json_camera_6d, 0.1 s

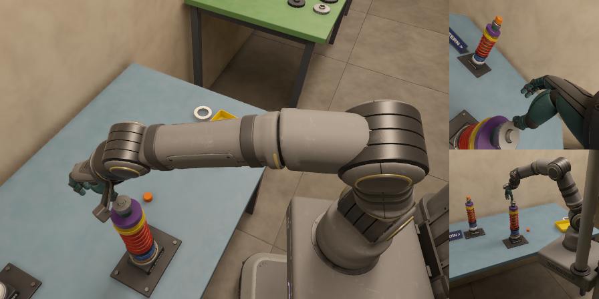R -238 86 608, -4 60 80, -91 -35 22, 47, tips 6 13 103, 20 73 105, 6 73 105. Base. Camera 852, 4 -60 -80
{"arm": {"position": [-0.238, 0.086, 0.608], "rotation": [-0.413, 0.716, -0.562, -0.910, -0.350, 0.222], "gripper": 0.047, "thumb": [0.006, 0.013, 0.103], "index": [0.020, 0.073, 0.105], "middle": [0.006, 0.073, 0.105]}, "base": [0.000, 0.000, 0.000]}

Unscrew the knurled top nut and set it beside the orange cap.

{"arm": {"position": [-0.228, 0.097, 0.602], "rotation": [-0.445, 0.704, -0.554, -0.895, -0.375, 0.242], "gripper": 0.052, "thumb": [0.016, 0.008, 0.104], "index": [0.020, 0.073, 0.105], "middle": [0.006, 0.073, 0.105]}, "base": [0.000, 0.000, 0.000]}
